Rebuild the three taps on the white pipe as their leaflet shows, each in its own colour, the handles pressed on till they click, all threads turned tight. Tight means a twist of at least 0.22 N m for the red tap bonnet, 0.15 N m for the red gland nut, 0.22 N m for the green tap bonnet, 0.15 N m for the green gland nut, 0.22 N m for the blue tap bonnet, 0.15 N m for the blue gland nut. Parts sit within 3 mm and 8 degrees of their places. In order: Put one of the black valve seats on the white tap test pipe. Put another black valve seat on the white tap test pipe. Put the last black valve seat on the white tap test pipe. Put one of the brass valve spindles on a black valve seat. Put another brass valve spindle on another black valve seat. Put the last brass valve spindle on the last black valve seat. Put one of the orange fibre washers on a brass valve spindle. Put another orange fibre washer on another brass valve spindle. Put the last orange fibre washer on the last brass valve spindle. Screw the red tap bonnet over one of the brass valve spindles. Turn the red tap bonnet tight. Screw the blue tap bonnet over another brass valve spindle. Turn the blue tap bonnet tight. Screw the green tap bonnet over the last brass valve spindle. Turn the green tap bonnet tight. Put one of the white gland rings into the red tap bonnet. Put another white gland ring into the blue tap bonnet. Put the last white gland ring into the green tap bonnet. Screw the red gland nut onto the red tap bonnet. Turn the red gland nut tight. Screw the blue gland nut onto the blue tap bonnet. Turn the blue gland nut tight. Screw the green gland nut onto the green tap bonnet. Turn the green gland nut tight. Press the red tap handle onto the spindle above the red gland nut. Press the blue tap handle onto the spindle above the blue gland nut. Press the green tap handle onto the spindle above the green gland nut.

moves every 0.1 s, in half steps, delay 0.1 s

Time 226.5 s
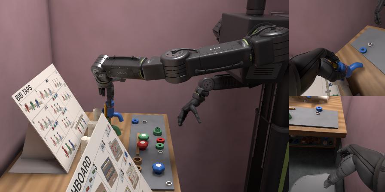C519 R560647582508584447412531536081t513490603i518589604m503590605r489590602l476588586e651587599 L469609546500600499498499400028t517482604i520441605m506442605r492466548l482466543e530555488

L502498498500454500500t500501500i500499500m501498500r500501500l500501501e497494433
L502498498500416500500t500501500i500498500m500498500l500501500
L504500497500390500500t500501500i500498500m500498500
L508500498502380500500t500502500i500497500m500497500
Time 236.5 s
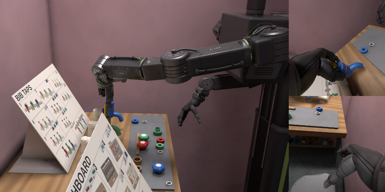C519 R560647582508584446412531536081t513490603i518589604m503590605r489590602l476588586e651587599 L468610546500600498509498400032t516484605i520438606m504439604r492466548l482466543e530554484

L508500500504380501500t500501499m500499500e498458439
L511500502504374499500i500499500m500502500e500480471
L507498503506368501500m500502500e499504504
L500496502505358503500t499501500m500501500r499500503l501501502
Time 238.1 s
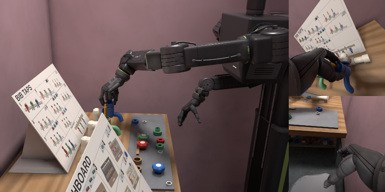C519 R560647582508584446412531536081t513490603i518589604m503590605r489590602l476588586e651587598 L469610546500600500589500545028t512481604i520442606m505440605r491466552l483467547e529550492

L501496496500632500500
L501496496500644500500r500500498l500500498
L502496498502644500500
L502496498502640500500
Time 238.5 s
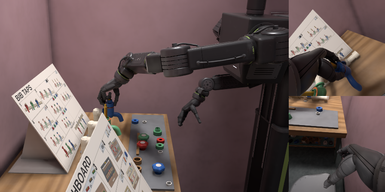C519 R560646582508584446412531536081t513490603i518589604m503590605r489590602l476588586e651587599 L469610546501600499599499483027t513481605i521442606m504441604r492466550l482467545e529549478

L500496498502636502500r500499499l500499499
L500496498504632501500
L498496498504628501500
L498496498504628501500
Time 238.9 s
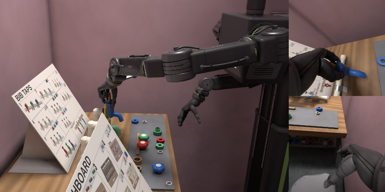C519 R560646582508584447412531536081t513490603i518589604m503590605r489590602l476588586e651587599 L469610546501600497559497419027t514481604i521442606m504440604r492466548l482466544e530551473

L500496500506610501500t500472490r500499499l500499499
L502496502508574500500
L504496501t498484496i498510498m500505499
Lt500498500i500501500m500501500r500501501l500501501
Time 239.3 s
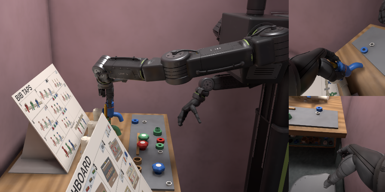C519 R560646582508584447412531536081t513490603i518589604m503590605r489590602l476588586e651587598 L469610546500600499502499400027t516481604i522441606m505441604r492465548l482465543e530555487

L502496500500486500500t500501500i500499500m500499500l500501501e497494476
L500496498498446500500t500501500i500498500m500499500
L502498498498410500500t500501500i500498500m500498500
L504498497500388502500t500501500i500498500m500497500e497462403
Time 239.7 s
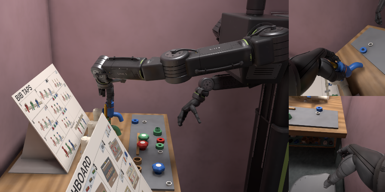C519 R560647582508584446412531536081t513490603i518589604m503590605r489590602l476588586e651587599 L469610546500600499506499400032t516484605i522439606m505440604r492466548l481466544e530554485

L508500498504380501500t500503500i500497500e497454431
L509500502506376501500t500502499i500497499m500500499e500476461
L507498503506370501500i500499500m500502500e500496492
L503496504505362503500t499500500i499499500m500501501r500500502l500500501
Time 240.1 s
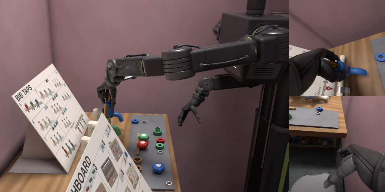C519 R560646582508584447412531536081t513490603i518589604m503590605r489590602l476588586e651587599 L469610545501600497564498424037t516486605i522436606m505437604r492466548l481466544e529549472

L498494500503354504500i499500500l500500502
L498494498501350504500t497495500i498507499m501498500r500500507l501501506e494504591
L498496498499348504500m501498500e500500614
L502496500498374502500t498495500i499506500e500490614
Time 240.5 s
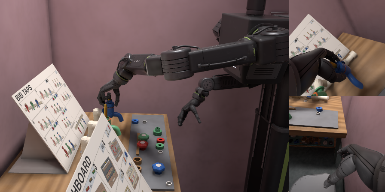C519 R560646582508584447412531536081t513490603i518589604m503590605r489590602l476588586e651587599 L469610546502600500598498481037t515486605i521436606m505438605r492466550l481466545e529550478

L504496499498418502500t500495500i500501500m500502500
Lt504483496i499506498m500508498r500500498l500500499
Lt505473492i498512496m499513496l500500498
Lt506471490i498515496m499513496l501500498
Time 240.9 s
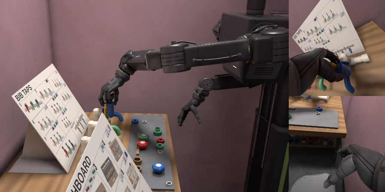C519 R560647582508584446412531536081t513490603i518589604m503590605r489590602l476588586e651587599 L469610546500600501590500544031t511483605i520440605m505438605r492466555l482467550e529549492

Lt506470490i498516496m499513496r500500498l501500498
L500498498498506500500m500512496r500500498l501500498
L500498498500546498500t505470489i498516495r500500498l500500498
L502498500500590498500m500511496r500500498l500500498
